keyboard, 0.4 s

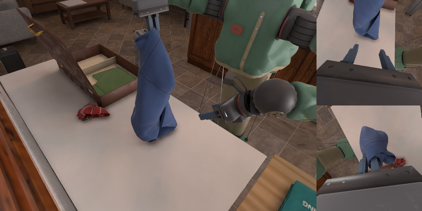R -8 270 658, 17 97 -18, -84 4 -54, 9. L 174 431 450, -48 71 51, 75 4 66, 61. Base. Camera 736, 1 67 74, 100 -1 0

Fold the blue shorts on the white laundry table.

R> d3 r47 s2 q5 j2 x3 L> f15 w5 i4 q1 j2
